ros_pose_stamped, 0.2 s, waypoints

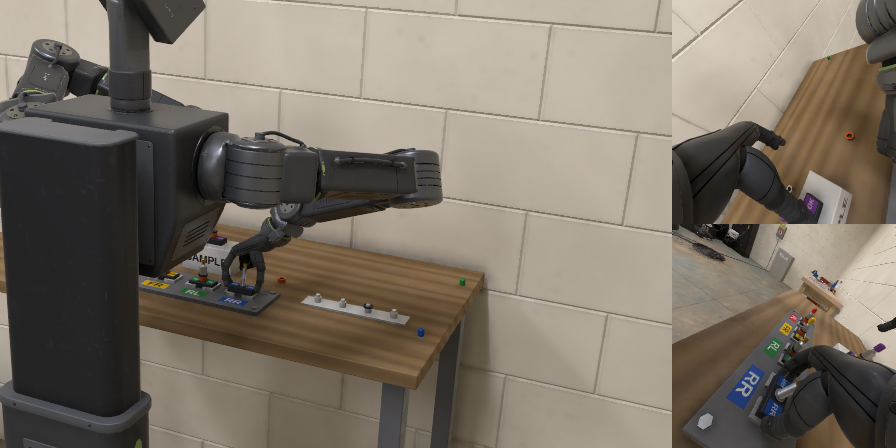R 379 -36 893, -14 3 -99, 2 100 3, 51, tips 13 7 104, 20 71 105, 5 71 105, -9 34 48, -18 34 43. L 503 54 1012, 0 0 -100, -87 50 0, 81, tips 12 10 103, 19 -86 105, 5 -89 105, -8 -33 55, -18 -33 50. Base. Camera -1072 -769 1567, 89 33 -31, 36 -93 5
right_pose: {position: {x: 0.3793, y: -0.0359, z: 0.8927}, orientation: {x: -0.009, y: -0.997, z: -0.014, w: 0.070}}
right_gripper: {position: 0.0511}
right_thumb: {thumb_x: 0.0125, thumb_y: 0.0072, thumb_z: 0.1042}
right_index: {index_x: 0.0205, index_y: 0.0707, index_z: 0.1052}
right_middle: {middle_x: 0.0054, middle_y: 0.0711, middle_z: 0.1051}
right_ring: {ring_x: -0.0087, ring_y: 0.0343, ring_z: 0.0478}
right_little: {little_x: -0.0180, little_y: 0.0337, little_z: 0.0435}
left_pose: {position: {x: 0.5027, y: 0.0537, z: 1.0123}, orientation: {x: -0.500, y: 0.866, z: -0.002, w: 0.001}}
left_gripper: {position: 0.0806}
left_thumb: {thumb_x: 0.0124, thumb_y: 0.0103, thumb_z: 0.1033}
left_index: {index_x: 0.0194, index_y: -0.0858, index_z: 0.1054}
left_middle: {middle_x: 0.0051, middle_y: -0.0895, middle_z: 0.1055}
left_ring: {ring_x: -0.0079, ring_y: -0.0333, ring_z: 0.0553}
left_little: {little_x: -0.0179, little_y: -0.0326, little_z: 0.0496}
base: {forward: 0.0000, left: 0.0000, turn_left: 0.000}

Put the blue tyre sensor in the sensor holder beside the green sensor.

right_pose: {position: {x: 0.3812, y: -0.0352, z: 0.8907}, orientation: {x: -0.008, y: -1.000, z: 0.002, w: 0.029}}
right_gripper: {position: 0.0366}
right_thumb: {thumb_x: 0.0133, thumb_y: 0.0225, thumb_z: 0.1033}
right_index: {index_x: 0.0190, index_y: 0.0621, index_z: 0.1052}
right_middle: {middle_x: 0.0051, middle_y: 0.0639, middle_z: 0.1040}
right_ring: {ring_x: -0.0083, ring_y: 0.0340, ring_z: 0.0483}
right_little: {little_x: -0.0176, little_y: 0.0338, little_z: 0.0435}
left_pose: {position: {x: 0.5035, y: 0.0531, z: 1.0118}, orientation: {x: -0.498, y: 0.867, z: -0.002, w: 0.001}}
left_thumb: {thumb_x: 0.0125, thumb_y: 0.0105, thumb_z: 0.1034}
left_index: {index_x: 0.0197, index_y: -0.0894, index_z: 0.1039}
left_middle: {middle_x: 0.0048, middle_y: -0.0895, middle_z: 0.1054}
left_ring: {ring_x: -0.0079, ring_y: -0.0338, ring_z: 0.0554}
left_little: {little_x: -0.0178, little_y: -0.0326, little_z: 0.0497}
base: {forward: 0.0001, left: -0.0010, turn_left: 0.000}
